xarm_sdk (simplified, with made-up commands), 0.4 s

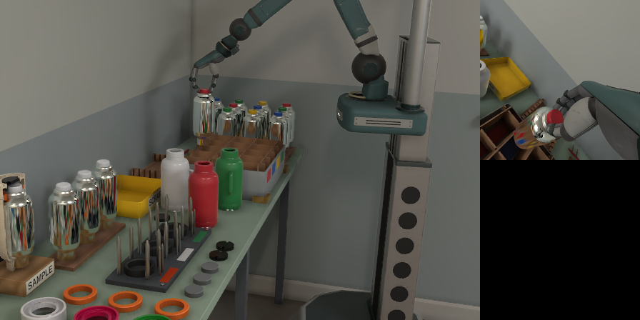R 616 20 329, 2 0 -100, 100 2 2, 27, tips 15 25 124, 24 66 125, 6 68 125. Base. Camera 312 2149 689, 8 -96 -27, -100 -9 4
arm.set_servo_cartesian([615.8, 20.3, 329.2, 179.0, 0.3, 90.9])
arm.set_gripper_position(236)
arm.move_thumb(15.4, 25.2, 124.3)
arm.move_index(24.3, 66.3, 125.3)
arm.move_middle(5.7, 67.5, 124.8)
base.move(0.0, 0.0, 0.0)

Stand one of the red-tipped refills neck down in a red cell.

arm.set_servo_cartesian([606.9, 80.5, 322.4, 179.2, 0.0, 96.7])
arm.set_gripper_position(104)
arm.move_thumb(17.8, 44.0, 119.3)
arm.move_index(22.8, 56.8, 122.6)
arm.move_middle(6.2, 60.1, 122.2)
